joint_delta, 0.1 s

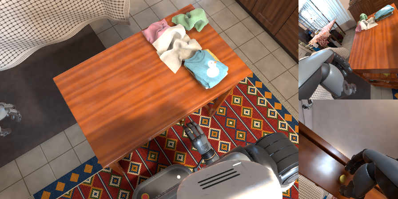R joints -22 -1 18 49 157 -89 -162, 309 -217 682, 96 7 -26, 26 2 97, 39, tips 17 19 123, 26 74 124, 6 75 124, -15 75 121. L joints 34 93 -30 104 116 -59 -35, 554 364 1067, 1 0 -100, -62 78 -1, 29, tips 16 -24 123, 26 -69 124, 6 -70 125, -15 -70 121. Torso joints 693. Base. Camera 143 74 1834, 32 -17 -93, -50 -87 -1

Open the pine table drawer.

R507500503497496501494499t500500500i500500500m500500500r500500500 L500500500500500500500501t500500500i500501500m500500500r500501500
